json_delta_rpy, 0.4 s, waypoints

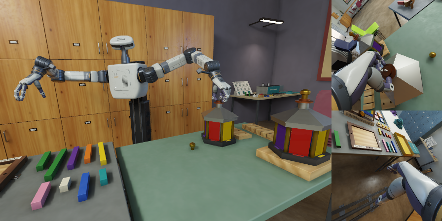R 601 -270 283, 0 0 -100, 100 0 0, 96, tips 15 -12 123, 21 106 124, 4 106 125, -13 107 122, -28 104 102. L 259 731 221, 0 -5 -100, -72 -70 3, 25, tips 17 -19 107, 17 -75 108, 6 -44 74, -10 -40 65, -21 -39 59. Base. Camera 1164 759 368, -91 -35 -21, -35 94 -4

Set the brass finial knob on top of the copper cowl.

{"left": {"position": {"x": -0.1, "y": 0.0, "z": 38.3}, "rotation": {"roll": 0.1, "pitch": 0.1, "yaw": 0.0}, "thumb": {"thumb_x": -0.8, "thumb_y": -0.4, "thumb_z": 0.3}, "index": {"index_x": 0.0, "index_y": -0.3, "index_z": -0.1}, "middle": {"middle_x": 0.0, "middle_y": 0.0, "middle_z": 0.1}, "ring": {"ring_x": 0.0, "ring_y": -0.2, "ring_z": 1.1}, "little": {"little_x": 0.3, "little_y": 0.0, "little_z": 0.1}}, "base": {"forward": -0.1, "left": 0.1, "turn_left": 0.0}}
